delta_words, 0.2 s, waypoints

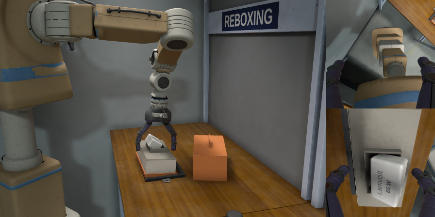R -35 385 1010, -10 100 -2, -97 -10 -23, 112, tips 0 -64 147, 0 64 147. L -413 35 1231, 0 100 0, 80 0 -60, 126, tips 0 75 146, 0 -74 147. Base. Camera 459, -1 24 97, 100 2 0

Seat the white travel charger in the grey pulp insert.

R left 2 down 15 near 1 tipaway 0 close 8t500504500i500497500 L right 0 B500500500
